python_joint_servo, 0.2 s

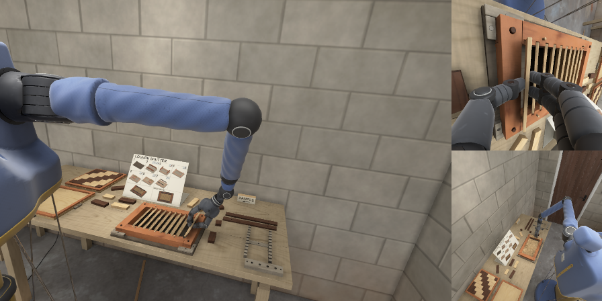R joints 76 103 -124 99 -36 32 17, 306 -685 82, 15 57 -80, 32 74 59, 1, tips 0 -13 176, 15 11 178, -15 11 178. Torso joints 922. Base. Camera -637 -641 790, 94 -18 -29, -16 -98 9
arm.servo_j([1.331, 1.795, -2.169, 1.736, -0.635, 0.552, 0.291])
arm.gripper.move(0.001)
arm.move_thumb(0.000, -0.013, 0.176)
arm.move_index(0.015, 0.011, 0.178)
arm.move_middle(-0.015, 0.011, 0.178)
torso.move(0.922)
base.move(0.000, 0.000, 0.000)

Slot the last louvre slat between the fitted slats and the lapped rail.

arm.servo_j([1.332, 1.786, -2.178, 1.731, -0.627, 0.559, 0.308])
arm.gripper.move(0.000)
arm.move_thumb(0.000, 0.004, 0.168)
arm.move_index(0.015, -0.002, 0.172)
arm.move_middle(-0.015, -0.001, 0.172)
